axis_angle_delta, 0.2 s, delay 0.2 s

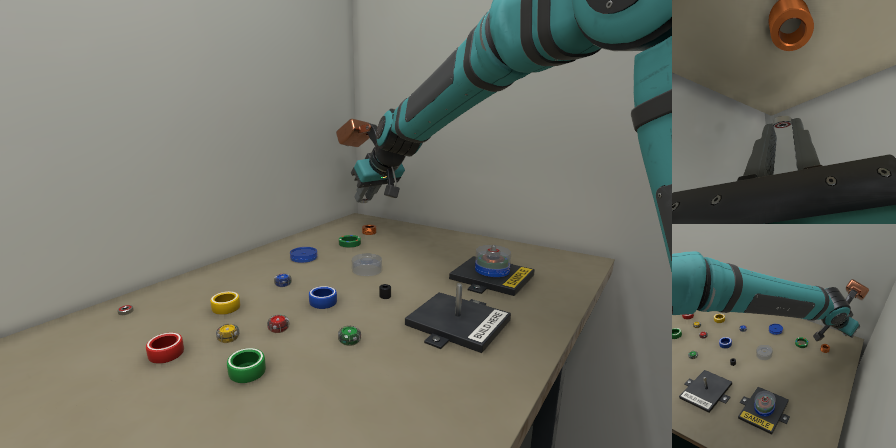R 698 -644 75, 57 -40 -72, 58 82 0, 20. Base. Camera 288 268 300, 46 -84 -28, -88 -46 -4

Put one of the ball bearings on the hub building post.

position: -6.9 8.5 2.2; rotation: 0.09 0.09 -0.99 0.5; gripper: 1.3
base: 0.0 0.0 0.0
